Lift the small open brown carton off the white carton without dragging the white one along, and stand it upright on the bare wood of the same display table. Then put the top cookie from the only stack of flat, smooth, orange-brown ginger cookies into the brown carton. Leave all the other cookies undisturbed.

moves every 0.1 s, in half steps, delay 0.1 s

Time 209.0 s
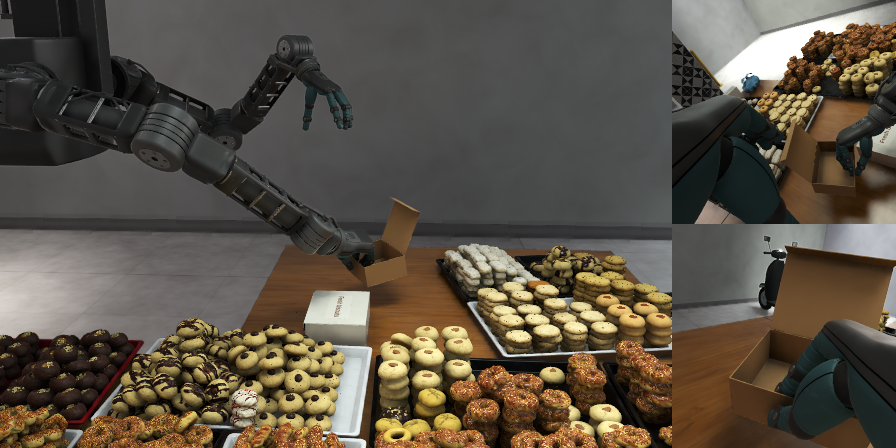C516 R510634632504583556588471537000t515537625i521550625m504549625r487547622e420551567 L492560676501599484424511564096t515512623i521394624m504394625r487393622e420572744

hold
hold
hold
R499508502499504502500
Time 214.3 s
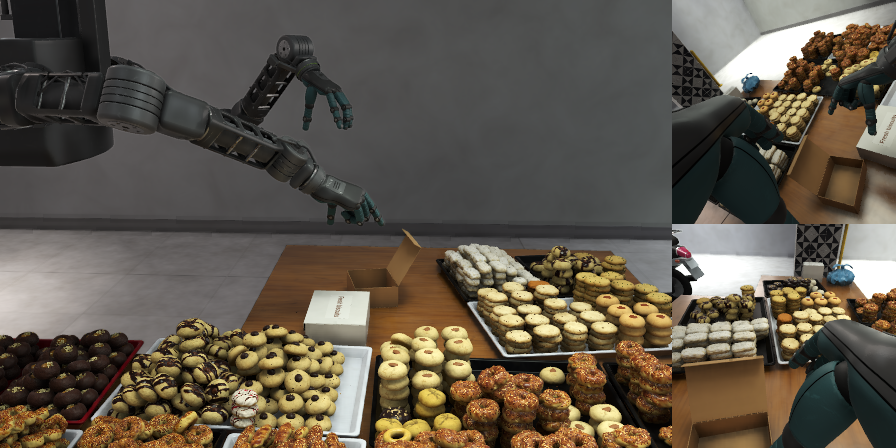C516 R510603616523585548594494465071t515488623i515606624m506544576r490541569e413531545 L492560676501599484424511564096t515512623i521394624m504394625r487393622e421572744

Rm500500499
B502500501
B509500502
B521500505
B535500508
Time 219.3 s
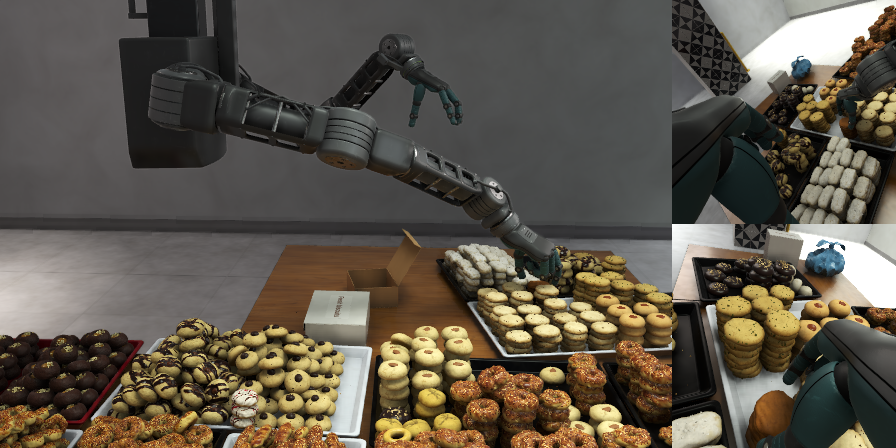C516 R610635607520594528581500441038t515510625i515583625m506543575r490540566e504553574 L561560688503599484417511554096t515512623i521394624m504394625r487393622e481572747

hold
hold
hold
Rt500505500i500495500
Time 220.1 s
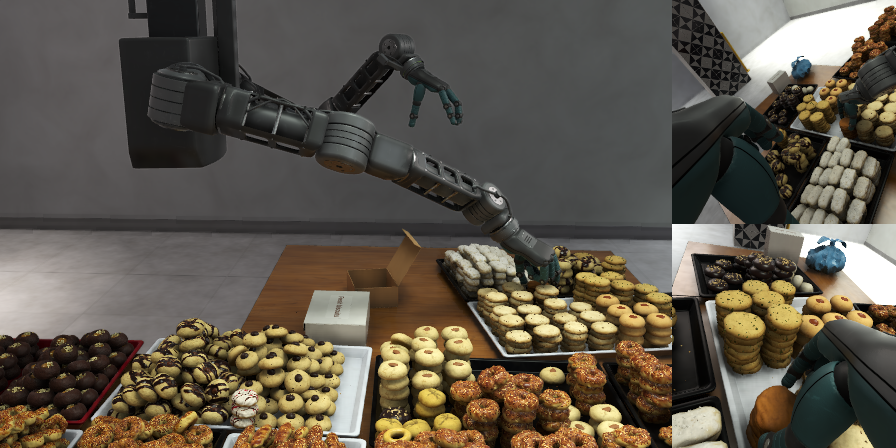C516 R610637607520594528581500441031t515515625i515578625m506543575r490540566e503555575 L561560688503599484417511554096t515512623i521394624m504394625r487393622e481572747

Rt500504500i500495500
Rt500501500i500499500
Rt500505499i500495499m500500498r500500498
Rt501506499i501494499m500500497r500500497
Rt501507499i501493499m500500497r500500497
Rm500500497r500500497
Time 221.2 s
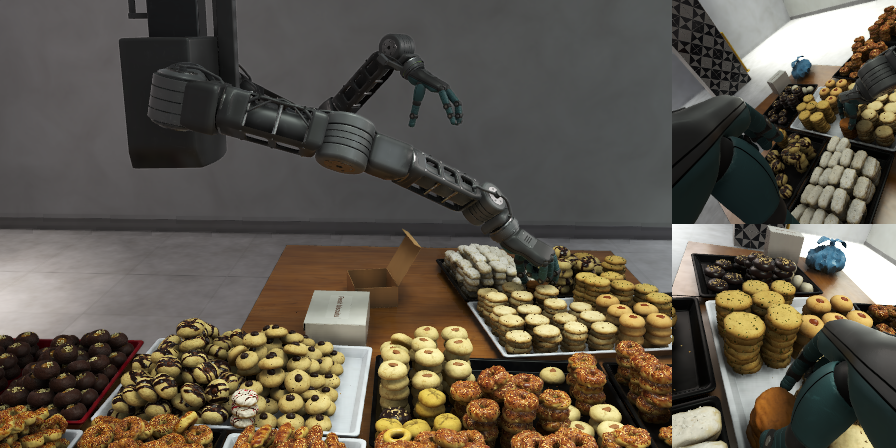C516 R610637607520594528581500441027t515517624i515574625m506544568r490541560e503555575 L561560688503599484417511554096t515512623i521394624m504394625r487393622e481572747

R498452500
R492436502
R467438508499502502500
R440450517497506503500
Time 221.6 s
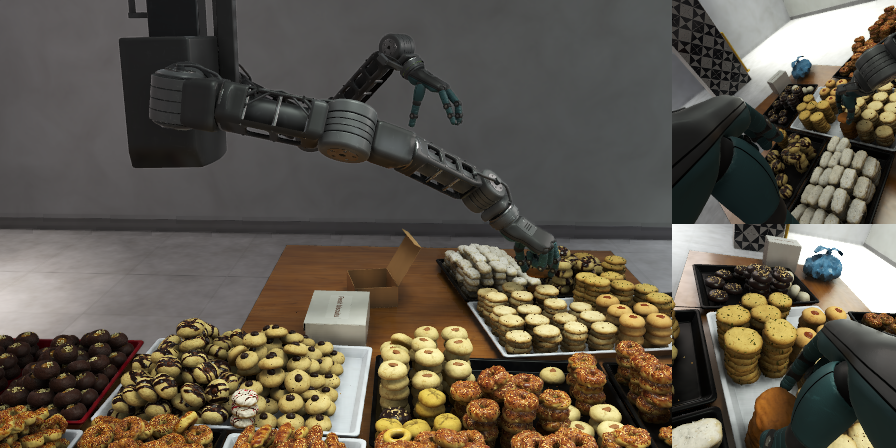C516 R609628607520594528581500441027t515517624i515574625m506544567r490541560e504547570 L561560688503599484417511554096t515512623i521394624m504394625r487393622e481572747

R416464526495508505500i500494499m500501499r500501499e497438455
R405474531495508505500
R399478534494508508500
R397478534494510508500e493462479
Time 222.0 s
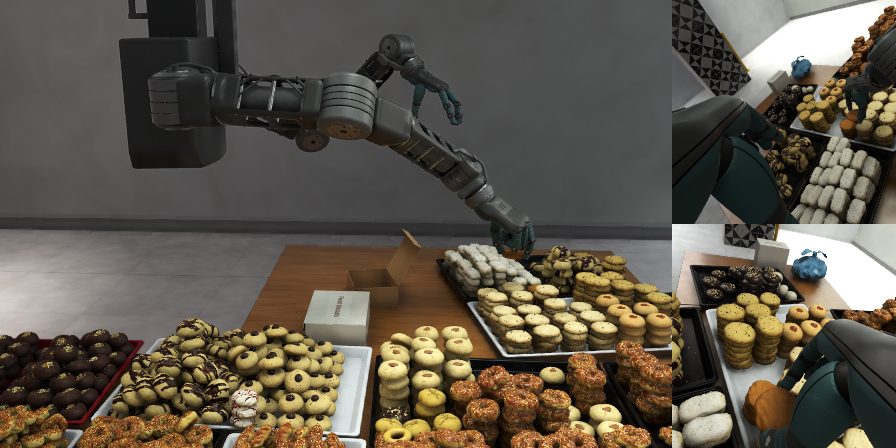C516 R594619612519595524578500437027t515517624i515574625m506544566r490542559e504535561 L561560688503599484417511554096t515512623i521394624m504394625r487393622e481572746

R397478534496510507500e495462487
R397480533495510505500e496468493
R397482534493510506500e498474500
R396486537494508508500e500480506
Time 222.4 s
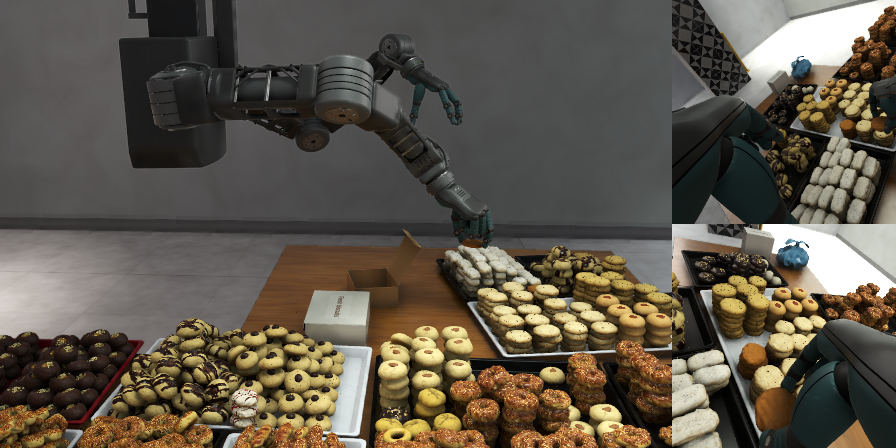C516 R573615618517597520574501432027t515517624i515574625m506545566r490542559e503528557 L561560688503599484417511554096t515512623i521394624m504394625r487393622e481572747

R396490537494508508500e503488514
R395492535494510508500e504492517
R393496535494510508500e506494525
R395502535496510507500e507500535
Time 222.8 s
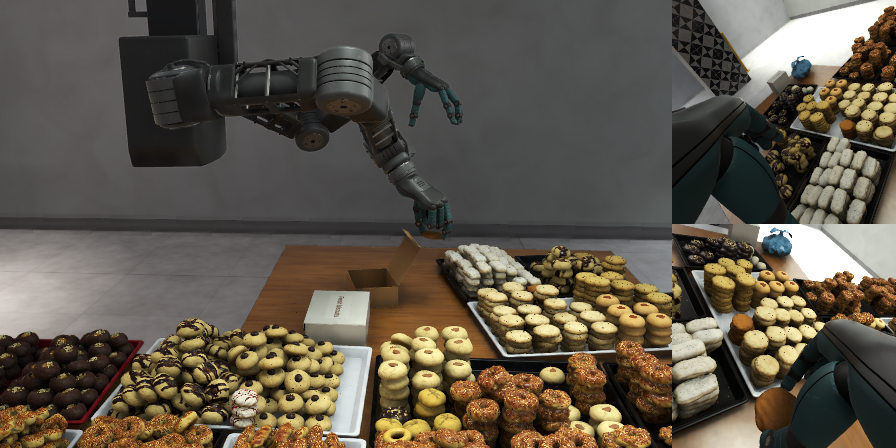C516 R551612625514598514569501428027t515517624i515574625m506545566r490542559e503525559 L561560688503599484417511554096t515512623i521394624m504394625r487393622e481572747

R396506537495510505500
R401518533493510506500
R417544530493508506500
R438572522495506505500e508576533 Le500500498
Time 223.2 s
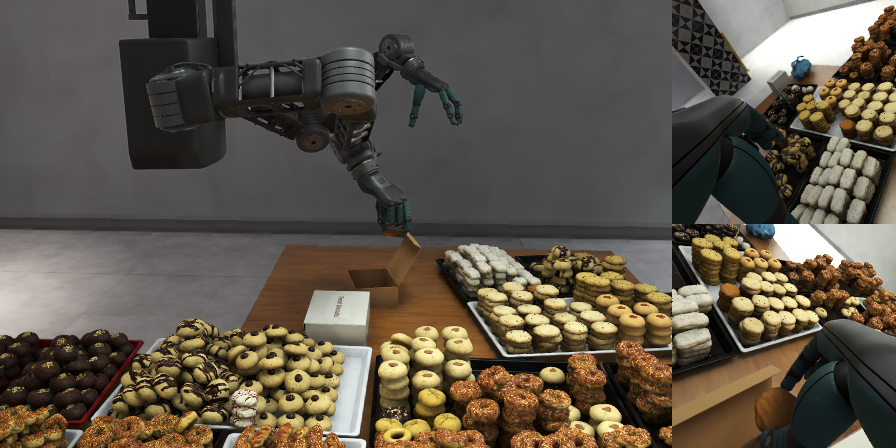C516 R530614632512599510564500423027t515517624i515574625m506545566r490542559e505526566 L561560688503599484417511554096t515512623i521394624m504394625r487393622e482572746

R462586514497504505500e501600512
R483586506499504504500e492606502
R498566500e489580499
R500542500e491550498
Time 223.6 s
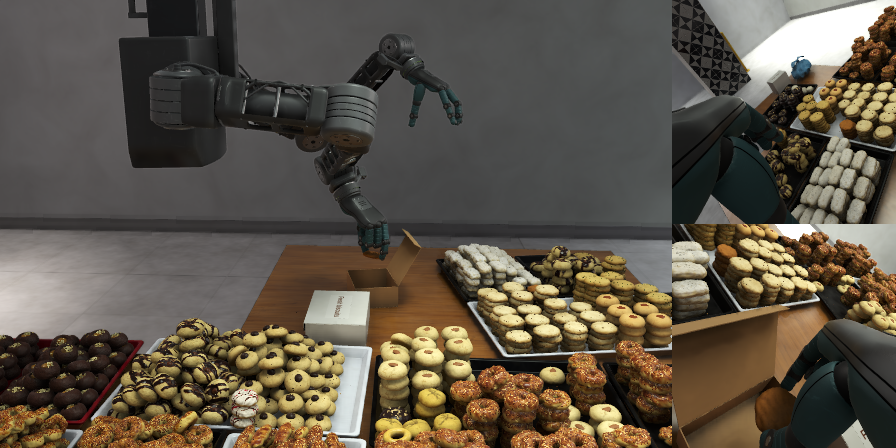C516 R521629635508599507561500421027t515517624i515574625m506545566r490542559e505544571 L561560688503599484417511554096t515512623i521394624m504394625r487393622e481572746

R502518500500500500500
hold
hold
R500500500
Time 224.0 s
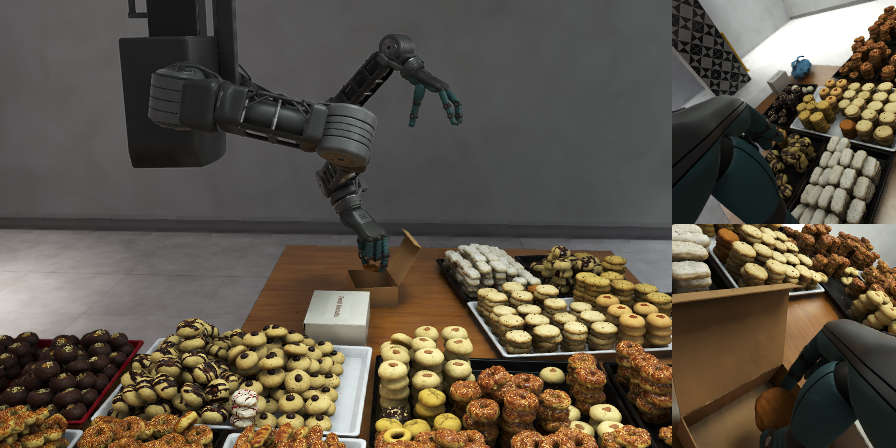C516 R521635635508599506560500420027t515517624i515574625m506545566r490542559e504550571 L561560688503599484417511554096t515512623i521394624m504394625r487393622e481572746

R500502500
R500510500
R500522502
R499544504e490542501
R499558504e484560502
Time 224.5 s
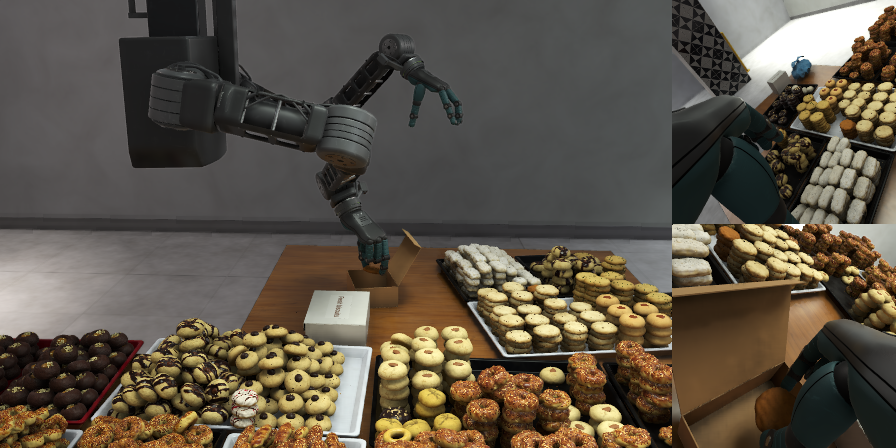C516 R521638635508599506560500420027t515517624i515574625m506545566r490542559e503554571 L561560688503599484417511554096t515512623i521394624m504394625r487393622e481572746

R498558500e481560499
R500548500e481550499
R500536500e486536502
R500524500
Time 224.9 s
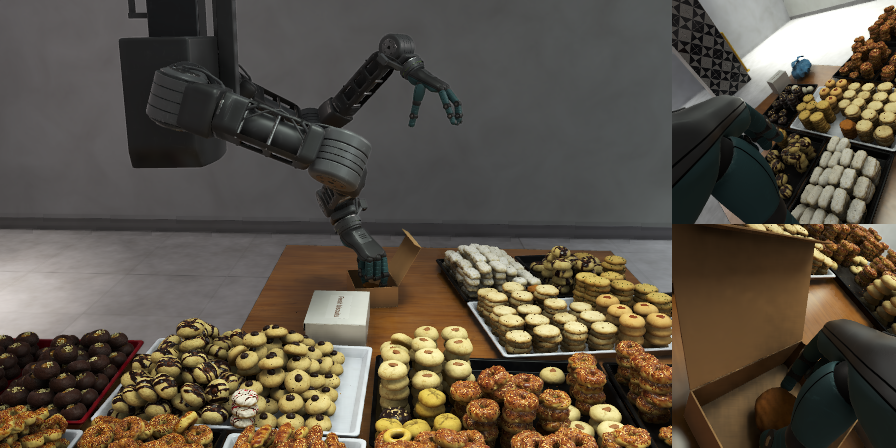C516 R521648635508600506560500420027t515517624i515574625m506545566r490542559e500563571 L561560688503599484417511554096t515512623i521394624m504394625r487393622e481572746

R500512500
hold
hold
hold
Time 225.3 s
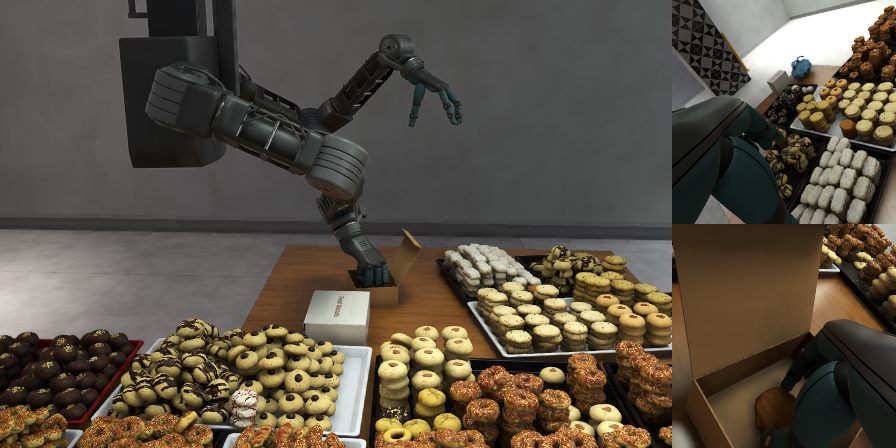C516 R521652635508599506560500420027t515517624i515574625m506545566r490542559e499566572 L561560688503599484417511554096t515512623i521394624m504394625r487393622e481572746

Rt500503500i500497500
Rt499500500i500499500
Rt500498500i500502500
Rt500496500i500504500
Rt500494500i500508500m500500502r500499502
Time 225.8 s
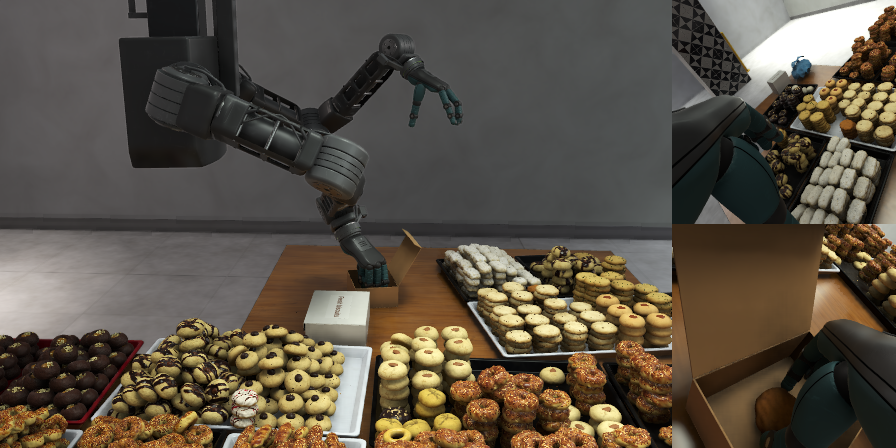C516 R521652635508599506560500420029t514516624i515575625m506545566r490542559e499566572 L561560688503599484417511554096t515512623i521394624m504394625r487393622e481572746

Rt500496500i500506500m500499505r500499504
Rm500499505r500499505
Rm500499505r500499504
R500494500r500499503
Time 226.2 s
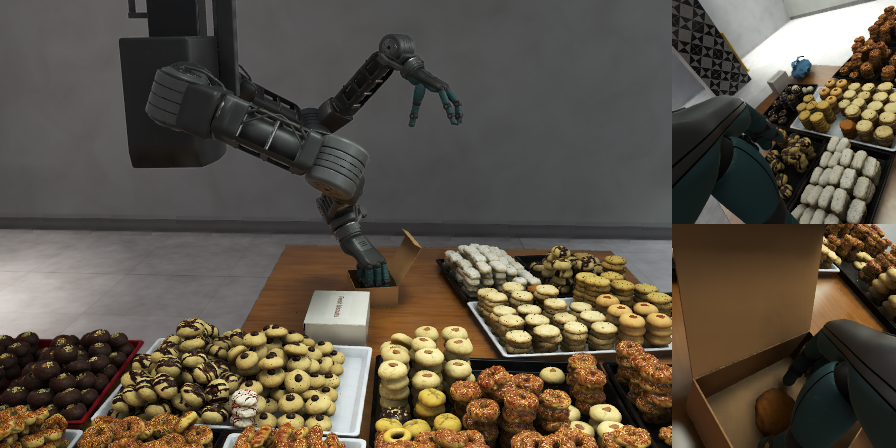C516 R521652635508599506560500420037t514511624i515582625m506544571r490541563e499566572 L561560688503599484417511554096t515512623i521394624m504394625r487393622e481572746

R500482500m500500502
R500460500
R500436500
R502414500m500500501e514454482
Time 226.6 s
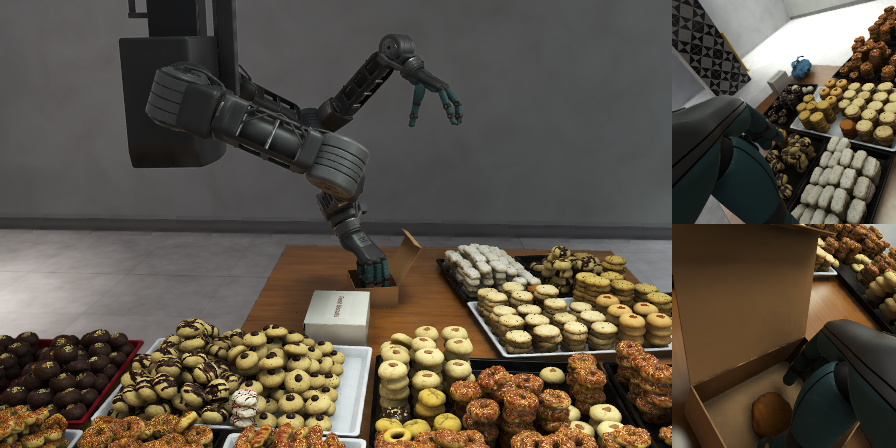C516 R521648635508599506560500420037t515511624i515582625m506543574r490540566e500564570 L561560688503599484417511554096t515512623i521394624m504394625r487393622e481572746

R502402500
R502400500
R500406500
R500424500e508462490
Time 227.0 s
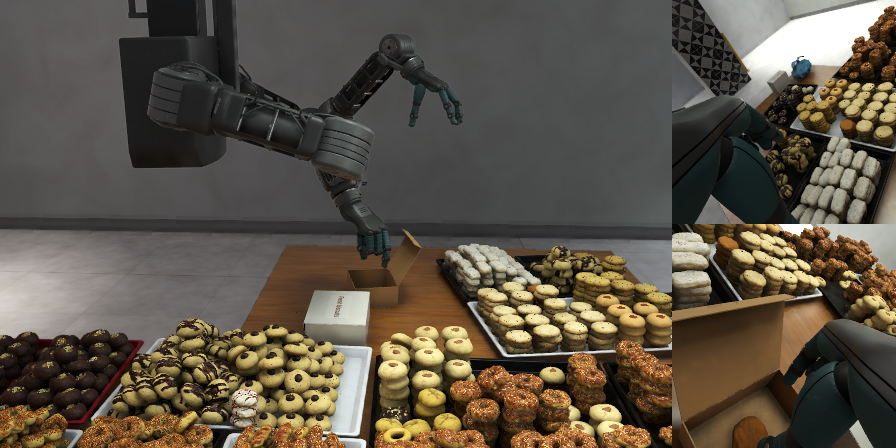C516 R521629635508599507560500420037t515511624i515582625m506543574r490540566e502555567 L561560688503599484417511554096t515512623i521394624m504394625r487393622e481572746

R500448500
R500472500
hold
hold
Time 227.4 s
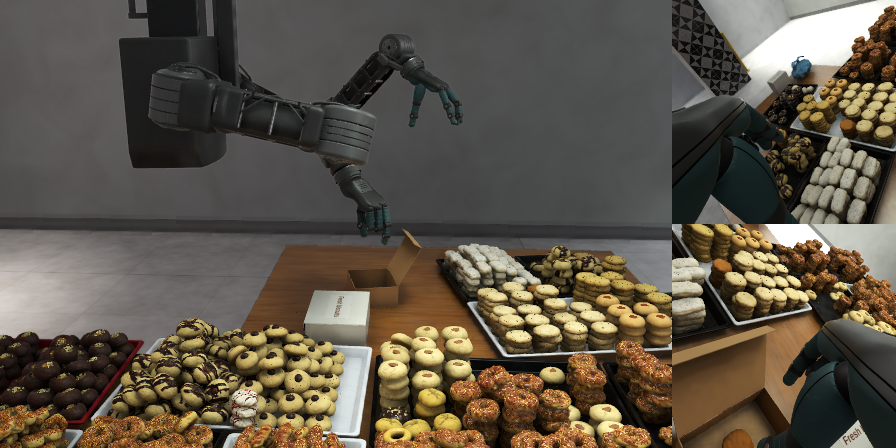C516 R521617635508599506560500420037t515511624i515582625m506543574r490540566e503549565 L561560688503599484417511554096t515512623i521394624m504394625r487393622e481572746

hold
hold
hold
hold
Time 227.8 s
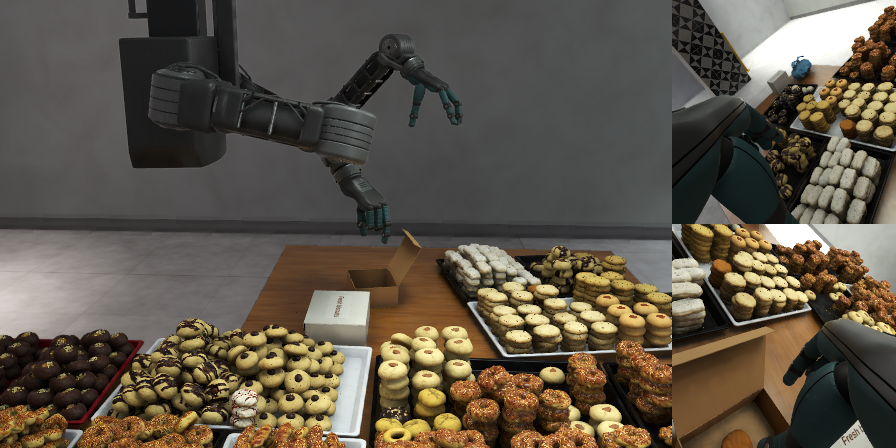C516 R521617635508599506560500420037t515511624i515582625m506543574r490540566e503549565 L561560688503599484417511554096t515512623i521394624m504394625r487393622e481572746

hold
hold
hold
hold
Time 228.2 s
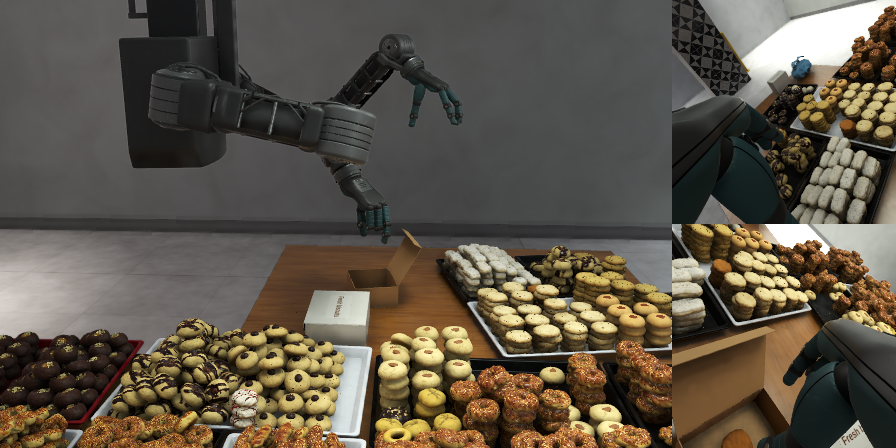C516 R521617635508599506560500420037t515511624i515582625m506543574r490540566e503549565 L561560688503599484417511554096t515512623i521394624m504394625r487393622e481572746

done
